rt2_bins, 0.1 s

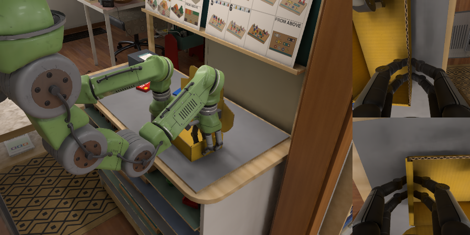R 539 -128 39, 0 0 -100, 6 100 0, 6, tips 19 -12 144, 18 10 144, -18 10 144, -18 -11 144. L 482 21 44, 8 -1 -100, -99 10 -8, 0, tips 19 4 145, 18 -8 146, -18 -7 145, -18 5 145. Base. Camera -8 -737 718, 48 68 -56, 81 -59 -2

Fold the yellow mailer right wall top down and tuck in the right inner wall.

0 128 128 128 128 128 128 255 128 128 128 128 128 129 128 128 128 128 128 128 128 128 128 128 128 128 255 128 128 128 128 128 128 128 128 128 128 128 128 128 128 128
